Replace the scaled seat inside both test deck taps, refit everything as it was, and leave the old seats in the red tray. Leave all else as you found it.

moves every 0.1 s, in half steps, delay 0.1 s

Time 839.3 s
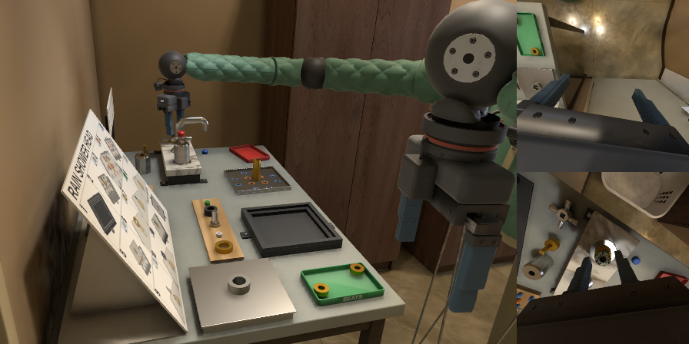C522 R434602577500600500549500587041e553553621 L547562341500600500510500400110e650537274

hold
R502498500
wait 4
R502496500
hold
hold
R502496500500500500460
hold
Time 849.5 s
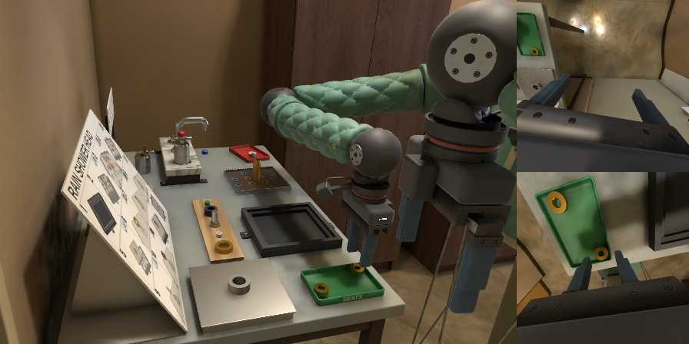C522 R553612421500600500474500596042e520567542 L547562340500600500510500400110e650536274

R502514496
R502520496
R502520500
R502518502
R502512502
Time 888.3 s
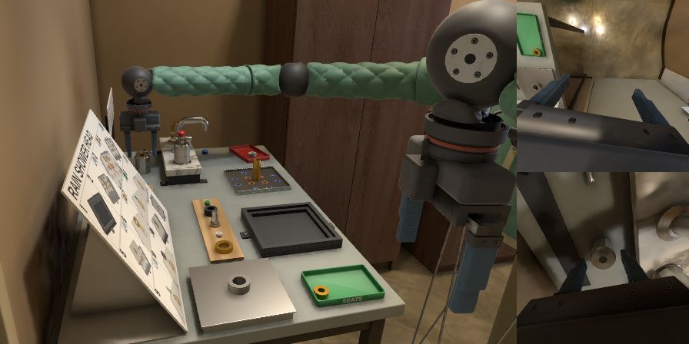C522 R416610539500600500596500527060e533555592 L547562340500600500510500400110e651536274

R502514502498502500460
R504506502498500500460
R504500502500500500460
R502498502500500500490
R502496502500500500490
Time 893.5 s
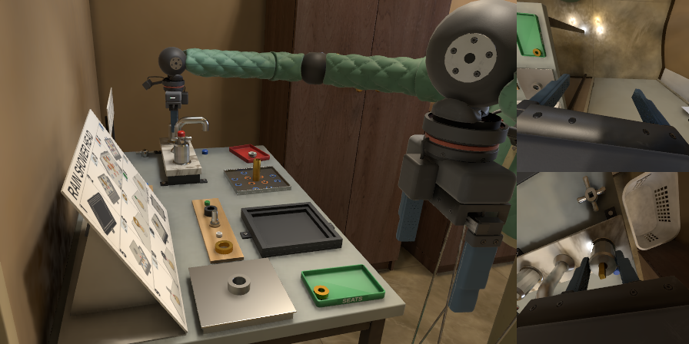C522 R434599577500600500485500599044e553549622 L547562341500600500510500400110e651536274

hold
R502504500500544500500
R502504500500590500500
R502504500500606500500e489510487
R502504500500608500500
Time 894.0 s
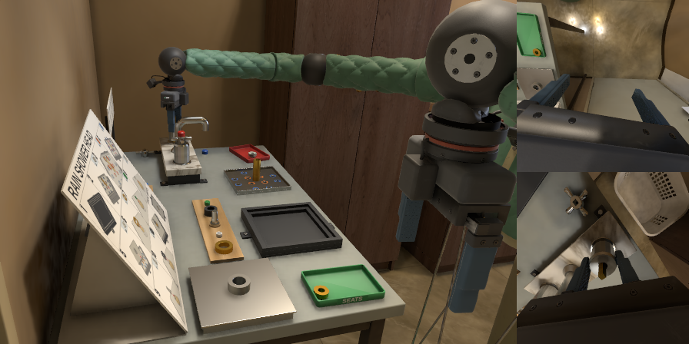C522 R434599577500600500527500596044e553550621 L547562341500600500510500400110e650536274

R502504500500606500500e487504487
R502504498500606500500
R502502498500608500500
R502502498500604500500
R502502498500606500500e489506487
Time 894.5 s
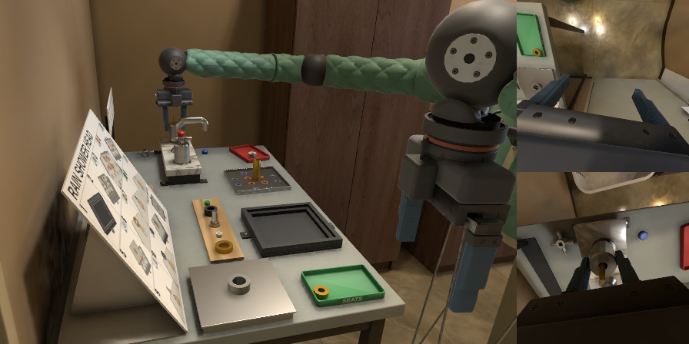C522 R434599577500600500596500528044e553551621 L547562341500600500510500400110e650536274

R502502498500608500500
R500502498500608500500
R500502498500606500500e487510485
R500502498500608500500
R500502498500608500500e489504487
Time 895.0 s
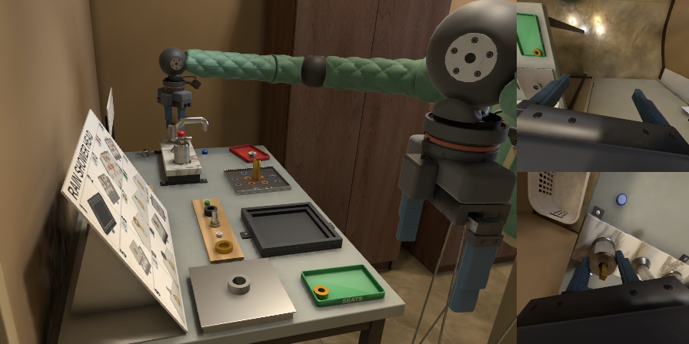C522 R434599577500600500575500434044e553552621 L547561341500600500510500400110e651536274

R500502498500606500500
R500502500500606500500
R500502500500606500500
R500502500500606500500e491510487
R500502500500608500500
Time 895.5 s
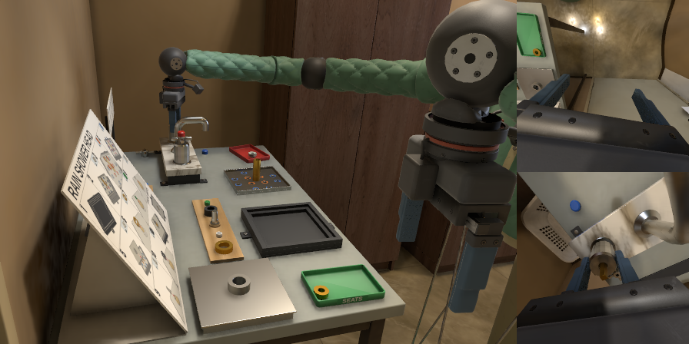C522 R434599577500600500484500401044e553553621 L547562341500600500510500400110e650536274

R500502500500604500500e491508487
R500502500500608500500
R500502500500608500500e491508487
R500502500500606500500
R500502500500606500500
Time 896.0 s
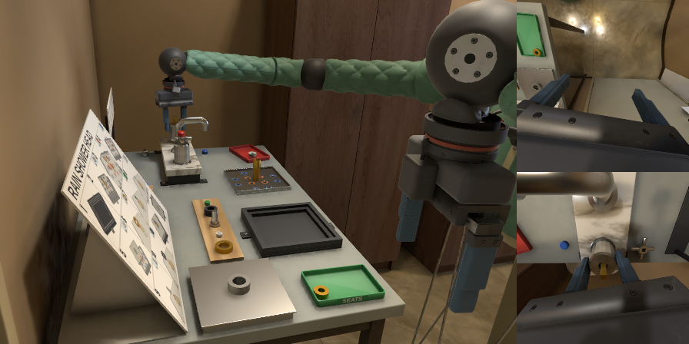C522 R434599577500600500409500460044e553554621 L547562341500600500510500400110e650536274

R500502502500608500500e491508487
R500502502500608500500
R502500502500608500500
R502500502500608500500e489510487
R502500500500586500500
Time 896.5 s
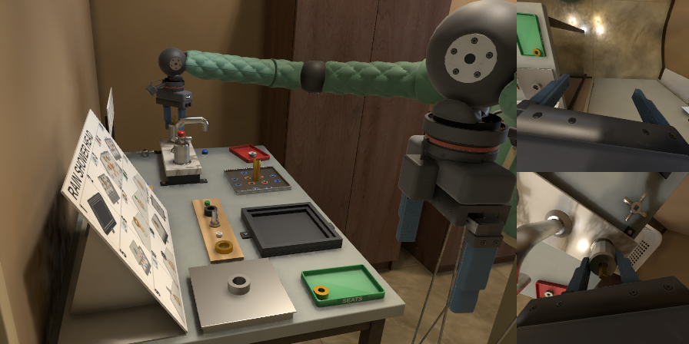C522 R434599577500600500417500555044e553556620 L547562341500600500510500400110e651536274

R502500500500546500500
hold
R502500500500502500500
hold
R502502500500502500522
R502502500500500500500
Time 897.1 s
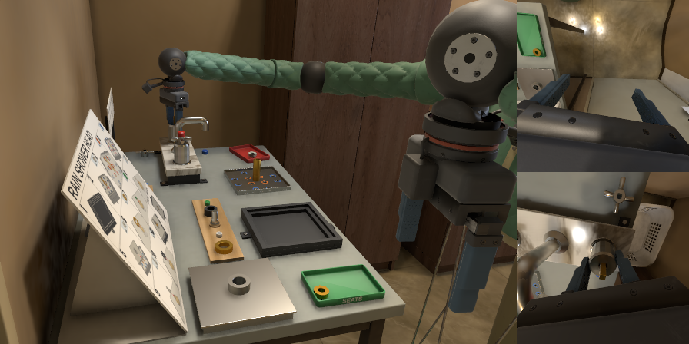C522 R434599577500600500437500577044e553557620 L547562341500600500510500400110e651536274

R502502500500478500500
R502500502500436500500
R504496502500404500500e491492491
R504496502500392500500
R502496502500392502500
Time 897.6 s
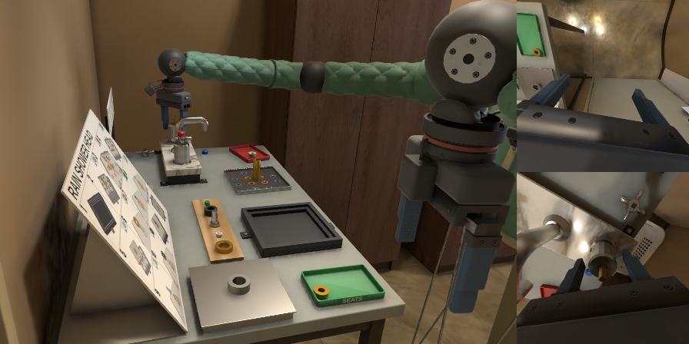C522 R434600577500600500411500545066e553556620 L547562341500600500510500400110e651536274

R502496500500392500500e487496487
R502498502500392500500
R502498500500392500500
R502498500500392500500e491496489
R502496500500390500500
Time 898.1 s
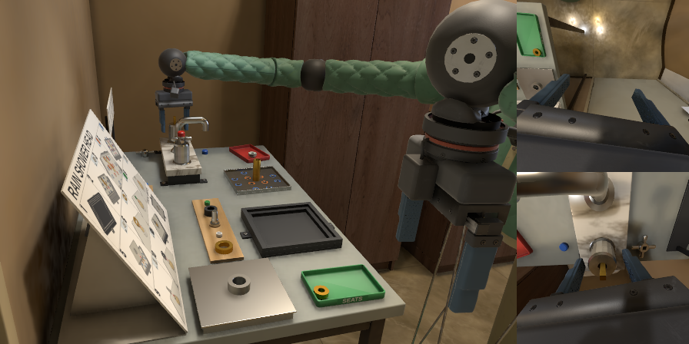C522 R434600577500600500416500446066e553555621 L547562341500600500510500400110e651536274

R502496502500392500500
R502498500500392500500e487498487
R502498500500394500500
R502496502500392500500
R504498502500390500500e489498489
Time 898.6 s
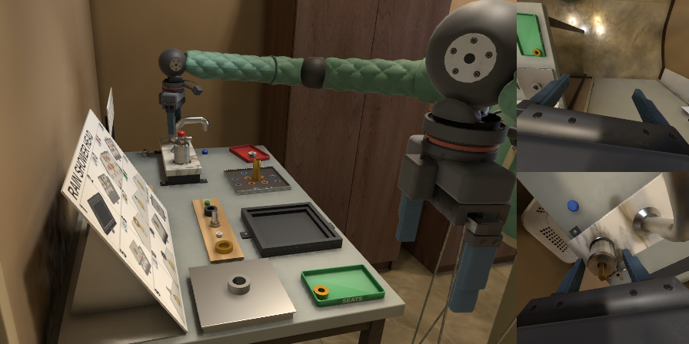C522 R434600577500600500502500400066e553553621 L547562341500600500510500400110e651536274

R502498500500394500500
R502496500500390500500
R502498500500390500500e487496487
R502498502500392500500
R502496500500392500500
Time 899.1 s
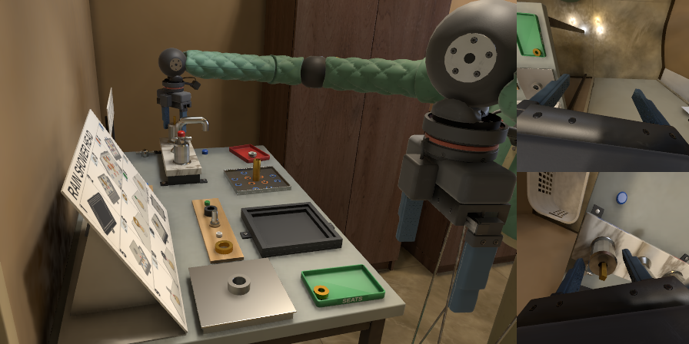C522 R434600577500600500587500451066e553552621 L547562341500600500510500400110e651536274

R502498500500392500500
R502498500500392500500e487496487
R502496502500394500500
R502494502500408502460
R504498500500452500460
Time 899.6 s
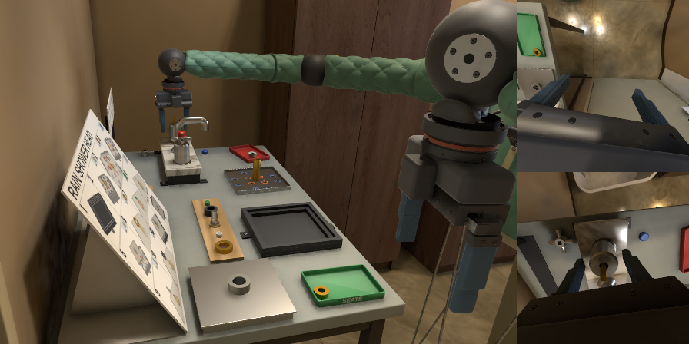C522 R434600577500600500587500550066e553550621 L547562341500600500510500400110e651536274

R504498500500504500460
R502498500500558500460e489500487
R500498500500594500490
R500498500500608502490
R500498500500608502490
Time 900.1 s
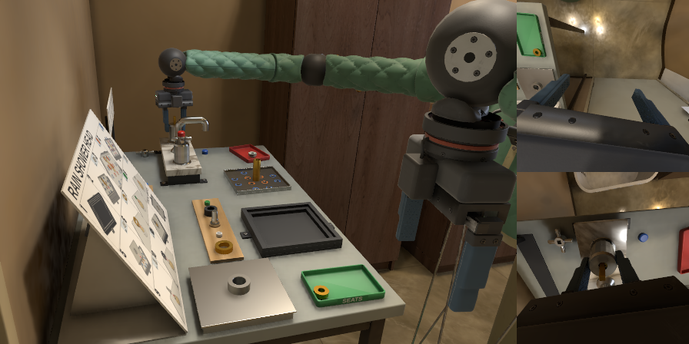C522 R434600577500600500594500533044e553550621 L547561341500600500510500400110e651536274

R500498500500608500500e491506487
R502498500500610500500
R502498500500610502500
R502498500500608500500e489506487
R502498500500608500500
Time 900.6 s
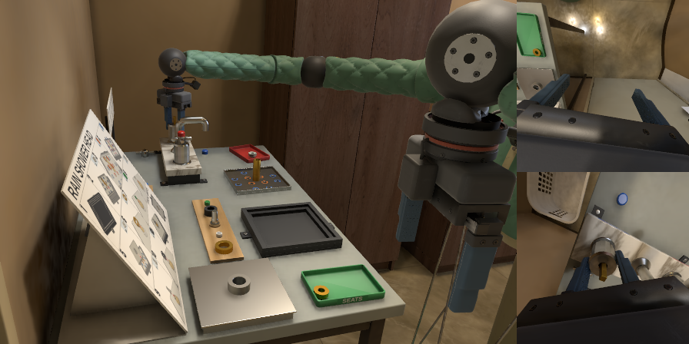C522 R434600577500600500577500436044e553552621 L547562341500600500510500400110e651536274

R502496500500608500500
R502496500500608500500e489506487
R502496500500610500500
R502496500500608500500
R502496500500608500500e485508485
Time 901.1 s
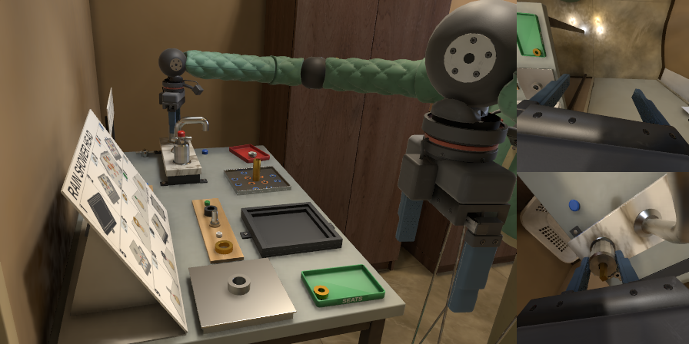C522 R434600577500600500495500400044e553553621 L547562341500600500510500400110e651536274

R502496500500610500500
R502496500500608500500
R502496500500610500500e485506485
R502496500500608500500
R502496500500608500500
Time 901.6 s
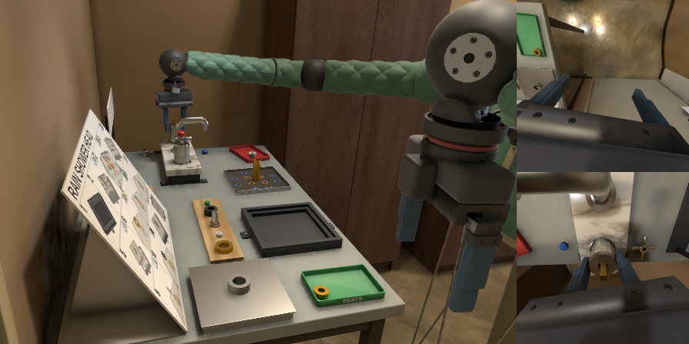C522 R434600577500600500407500463044e554555621 L547562341500600500510500400110e651536274

R500496500500608500500e483506483
R500496498500610500500
R500496500500608500500
R500496500500596500500e489508485
R500496500500552500500
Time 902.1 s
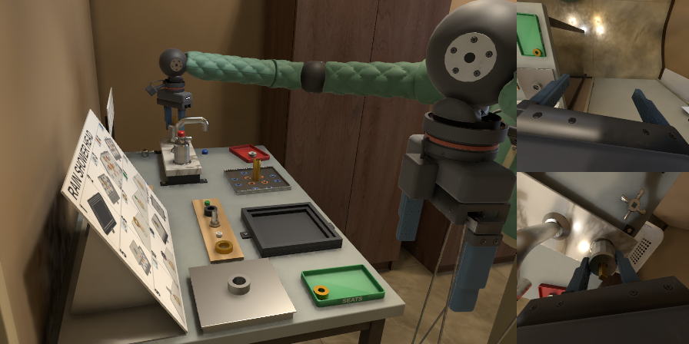C522 R434600577500600500421500561044e553557621 L547561341500600500510500400110e651536274

R500496500500516500500
hold
hold
R500496500500498500522
R500496500500490500500
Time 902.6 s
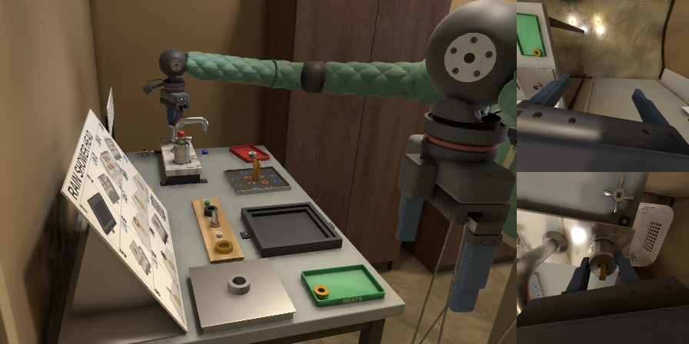C522 R434600577500600500437500578044e553557620 L547562341500600500510500400110e651536274

R500496500500452500500
R500496500500412500500
R504496500500396500500e487494489
R504496502500392500500
R504496502500392500500
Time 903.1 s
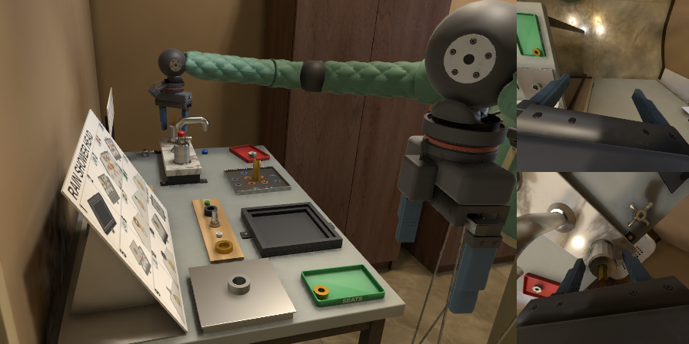C522 R434600577500600500403500524066e553556620 L547562340500600500510500400110e651536274

R502498502500390500500e491496489
R502498502500390500500
R502496502500394500500
R502498500500392500500e485494487
R502498500500392500500
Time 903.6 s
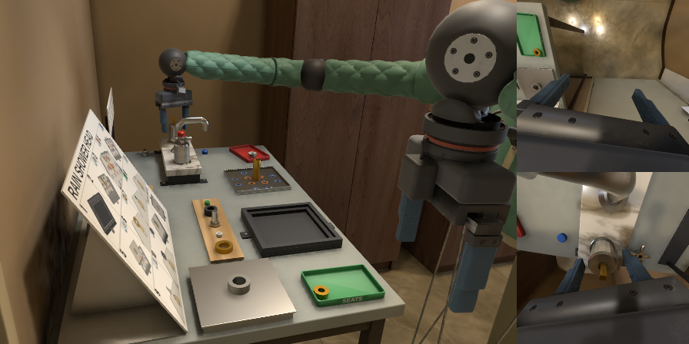C522 R434600577500600500430500428066e553555621 L547562341500600500510500400110e651536274

R502496500500392500500
R502496500500394500500
R502498500500394500500e487496487
R504498502500394500500
R504496502500392500500
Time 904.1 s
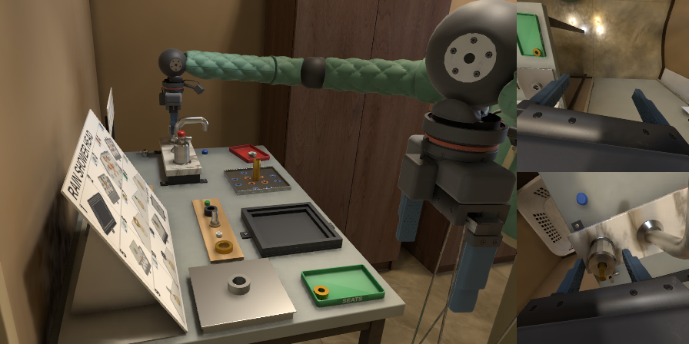C522 R434600577500600500526500403066e553553621 L547562341500600500510500400110e651536274

R502498500500392500500e487496487
R502498500500390500500
R502496500500392500500
R502496500500392500500e489500487
R502496500500390500500
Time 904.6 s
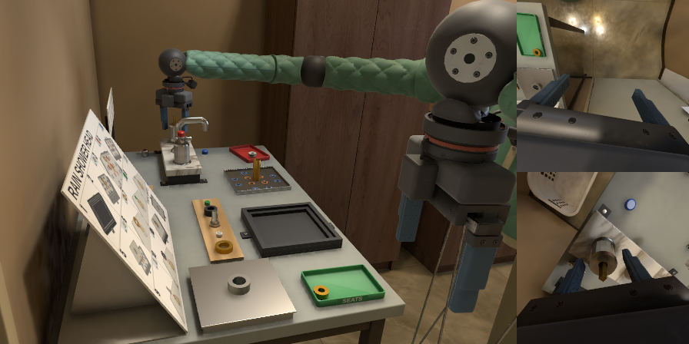C522 R434600577500600500596500472066e553552621 L547562341500600500510500400110e651536274

R502498502500392500500
R502498502500392500500e487498487
R502498500500396502460
R502496500500434502460
R502498502500480500460
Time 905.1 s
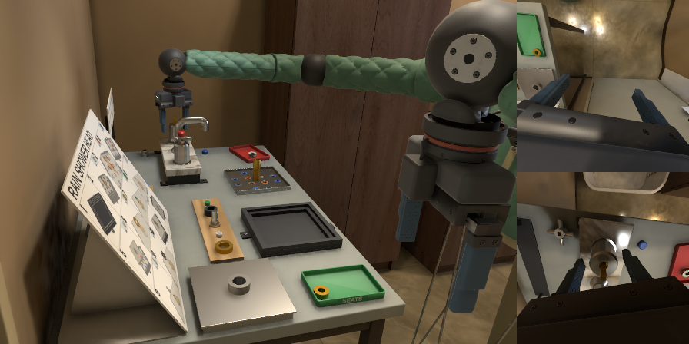C522 R434600577500600500577500564065e553550621 L547562341500600500510500400110e651536274

R502496502500538500460
R502498500500586500490e489500487
R502498500500606500490
R502498500500606500490
R500498500500608500500
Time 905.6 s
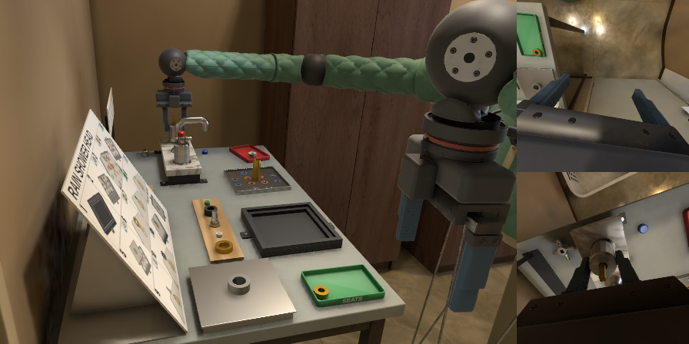C522 R434600577500600500599500512044e553550621 L547562341500600500510500400110e651536274

R500496500500610500500e487506485
R500496500500610502500
R500496500500610500500
R500496500500608500500e491506487
R500496500500608502500
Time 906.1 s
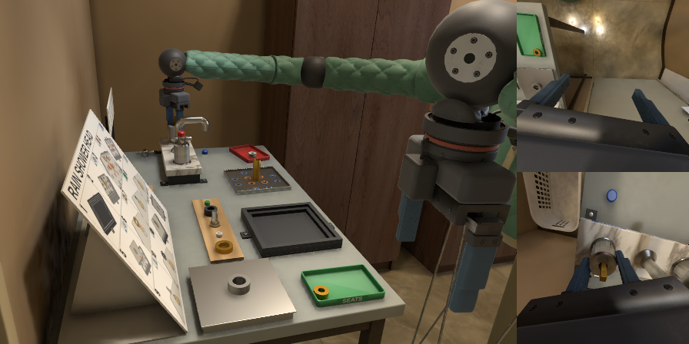C522 R434600577500600500560500420044e553552621 L547562341500600500510500400110e651536274

R500496500500608502500
R500496500500608500500e491506487
R500496500500608500500
R500496500500610500500
R500496500500608500500e491508487
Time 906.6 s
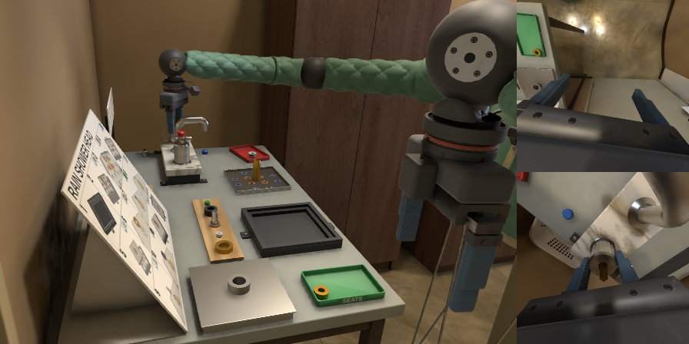C522 R434600577500600500462500407044e553553621 L547562341500600500510500400110e651536274

R500496500500608500500
R500496500500610500500
R500496500500606500500e487508485
R500496500500608500500
R500496500500608500500
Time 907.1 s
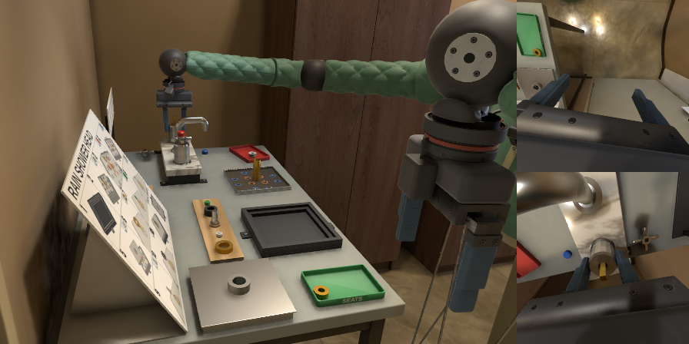C522 R434600577500600500401500485044e553555621 L547561341500600500510500400110e651536274

R502496500500608500500e489506487
R502496500500608500500
R502496500500606500500
R502496500500570500500
R502496500500526500500
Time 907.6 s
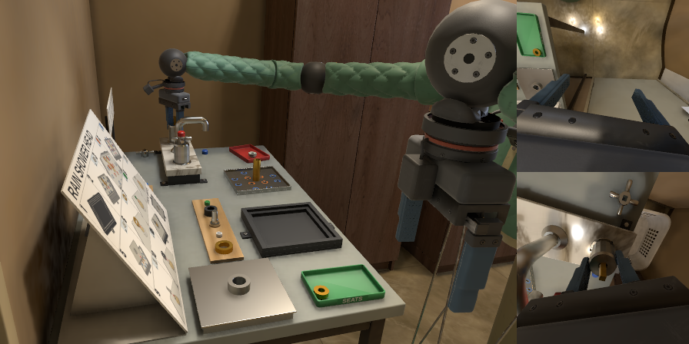C522 R434600577500600500433500574044e553557621 L547562341500600500510500400110e651536274

hold
hold
R502494500500498500522
R502494500500490500500e485494487
R502494500500452500500e489492489
R502496500500412500500
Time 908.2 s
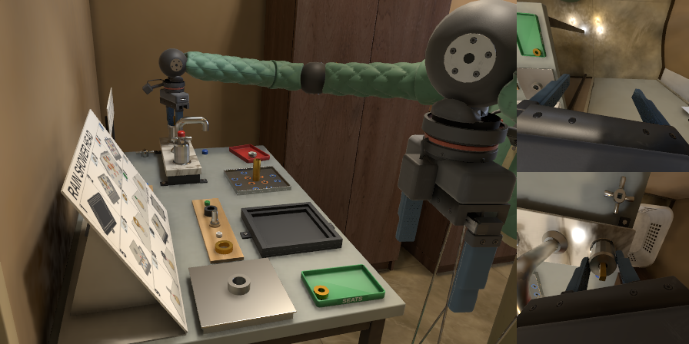C522 R434600577499600500435500576054e553557621 L547562341500600500510500400110e651536274

R502498502500396500500
R502498502500394500500e487498487
R502498502500392500500
R502496500500390500500e491494489
R502498500500392500500
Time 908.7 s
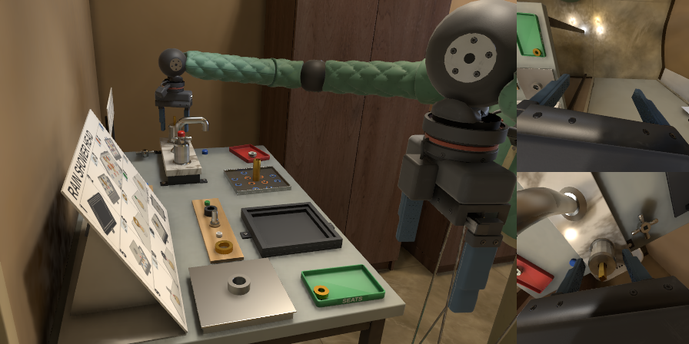C522 R434600577500600500400500503066e553555621 L547562341500600500510500400110e651536274

R502496500500392500500
R502498500500394500500e487496487
R502498502500392500500
R504496502500392500500
R504498500500390500500e489494489
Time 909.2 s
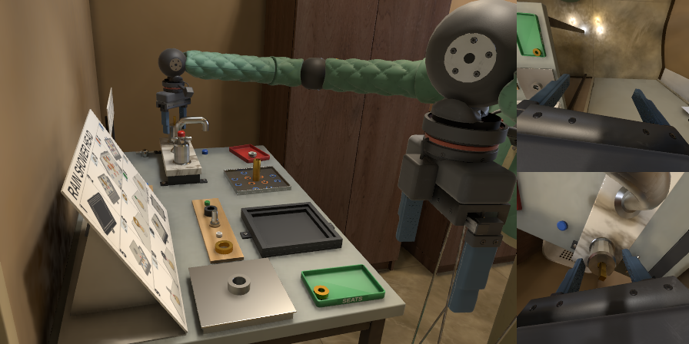C522 R434600577500600500455500411066e553553621 L547562341500600500510500400110e651536274

R502498500500392500500
R502496502500392500500
R502498500500390500500
R502498500500392500500e487496487
R502498500500392500500
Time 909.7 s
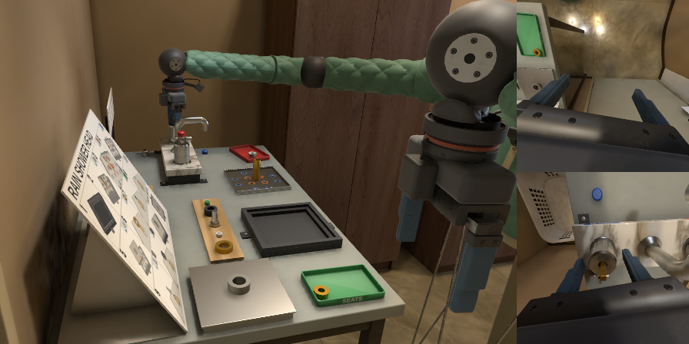C522 R434600577500600500554500416066e553552621 L547562341500600500510500400110e651536274

R502496502500390500500
R502496502500394500500
R502496500500390500500e487496487
R502498500500390500500
R502496502500394502500
